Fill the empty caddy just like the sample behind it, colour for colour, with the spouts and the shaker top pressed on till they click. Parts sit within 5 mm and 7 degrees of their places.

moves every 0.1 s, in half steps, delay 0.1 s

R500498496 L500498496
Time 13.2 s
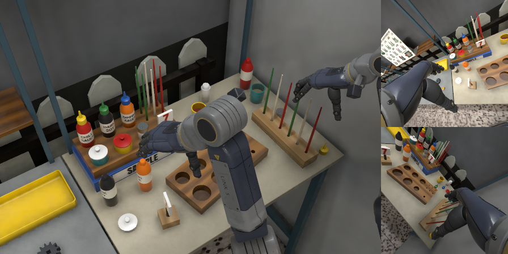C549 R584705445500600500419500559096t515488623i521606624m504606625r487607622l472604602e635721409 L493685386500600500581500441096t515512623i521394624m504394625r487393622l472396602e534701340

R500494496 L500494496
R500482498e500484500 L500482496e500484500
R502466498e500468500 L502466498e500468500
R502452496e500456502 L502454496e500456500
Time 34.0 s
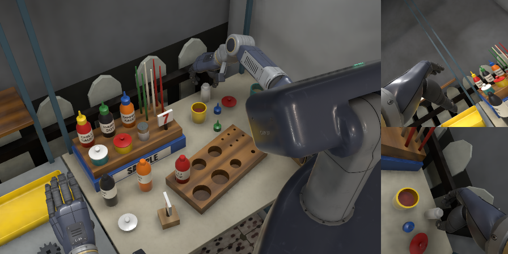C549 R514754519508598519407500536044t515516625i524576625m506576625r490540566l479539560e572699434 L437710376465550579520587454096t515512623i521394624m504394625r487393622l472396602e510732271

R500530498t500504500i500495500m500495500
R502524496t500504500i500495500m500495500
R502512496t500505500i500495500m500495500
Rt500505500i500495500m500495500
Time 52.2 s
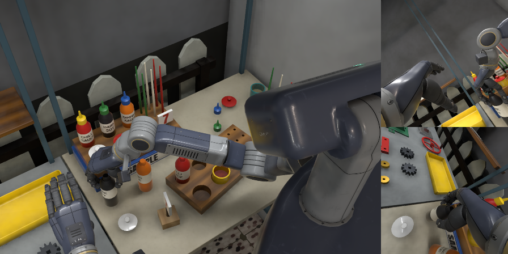C549 R444750414500600500401500511038t515518625i524571626m506571626r490540566l479539560e545719410 L437710376465550579520587454096t515512623i521394624m504394625r487393622l472396602e510732271

R502496500t501517497i499493498m500493497r500500497l500500497
R502480500t502523495i499490497m500490496
R502460500r500500497l501500497
R504436500t501522495i499489498m500489497r500500497l501501497e488478525
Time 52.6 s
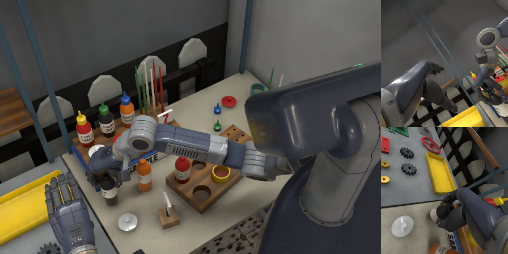C549 R444748415500600500401500511035t515520624i524571625m506570625r491540563l479539557e545718411 L437710376465550579520587454096t515512623i521394624m504394625r487393622l472396602e510732271

R508414500
R518402505500504500500r500500497l500500498
R528398506500506500500r499500497l500500498
R543406513500506500500
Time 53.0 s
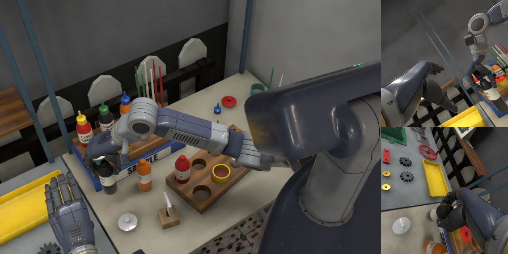C549 R447729415499600500401499513035t515521624i524570625m506570625r491540560l479539554e542713417 L437710376465550579520587454096t515512623i521394624m504394625r487393622l472396602e510732271

R557418521500506498500i498489497r500501497l500501498
R570434534500508498500
R579448545500508500500e537494522
R586468555498508500500e551502517
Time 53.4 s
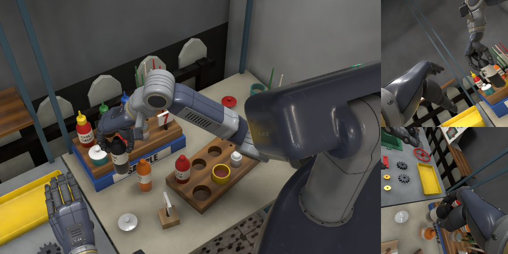C549 R459713421499600501402499518035t515520624i524570625m506570625r491541557l479540552e547711421 L437710376465550580520587454096t515512623i521394624m504394625r487393622l472396602e510732271

R588482563498508498500r499501499l500501499
R588496563500508498500
R588506561500508500500
R591514552500508498500r500502499l500501500
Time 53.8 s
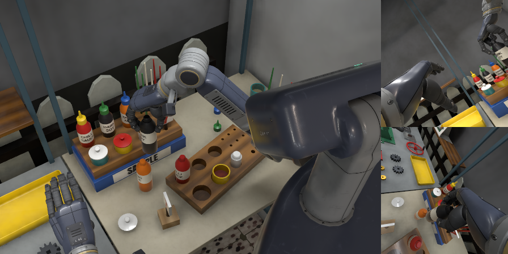C549 R478710435499600500403499524035t515520624i524570625m506570625r490541556l478541551e559714421 L437710376465550579520587454096t515512623i521394624m504394625r487393622l472396602e510732271

R595516540500506498500
R592524522500506500500
R583534509500508500500
R566552500500508498500
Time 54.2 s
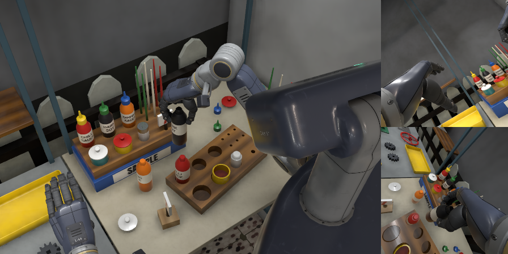C549 R498715442499600500404499529035t515520624i524570625m506570625r490543556l478542551e571722411 L437710376465550579520587454096t515512623i521394624m504394625r487393622l472396602e510732271

R548568495500508498500
R530576494500508498500e517536415
R518576495e507528421
R508562496502504500500e498520438
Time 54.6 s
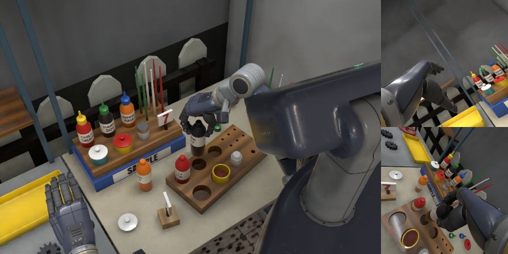C549 R507731442500600500406500535035t515520624i524570625m506570625r490543556l478542551e574730393 L437710376465550579520587454096t515512623i521394624m504394625r487393622l472396602e510732271

R502544496
R502520498
R502504500
hold
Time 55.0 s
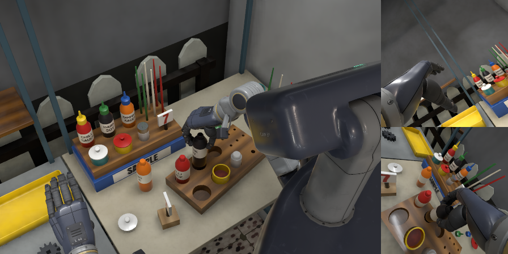C549 R508739442500600500407500536035t515520624i524570625m506570625r490543556l478542551e574732387 L437710376465550579520587454096t515512623i521394624m504394625r487393622l472396602e510732271

hold
hold
R500502498
R500508498
R500512498
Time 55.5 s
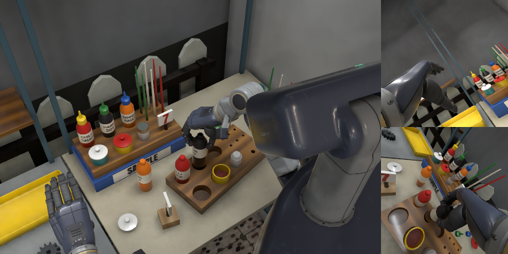C549 R508740442500600500407500536035t515520624i524570625m506570625r490543556l478542551e573732386 L437710376465550579520587454096t515512623i521394624m504394625r487393622l472396602e510732271

R502514500
R502520498
R502522498
R500520498
